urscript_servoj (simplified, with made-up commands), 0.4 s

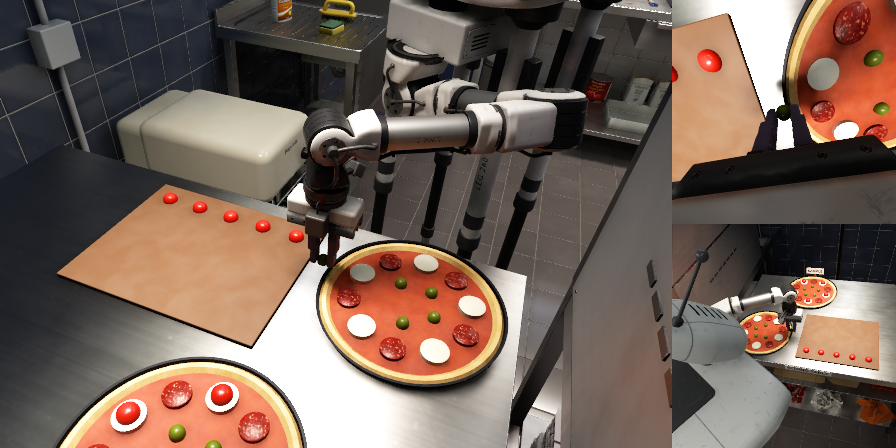R joints -85 106 84 114 73 89 120, 636 187 64, 1 0 -100, -49 87 0, 19. Torso joints 600. Base. Camera 1020 640 614, -52 -58 -63, -76 64 4
servoj([-1.4797, 1.8510, 1.4608, 1.9981, 1.2770, 1.5458, 2.0966])
rq_move(210)
set_torso([0.600])
set_base([0.000, 0.000, 0.0000])

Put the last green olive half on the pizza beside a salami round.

servoj([-1.6543, 1.8192, 1.4785, 1.9455, 1.3119, 1.5592, 2.3254])
rq_move(216)
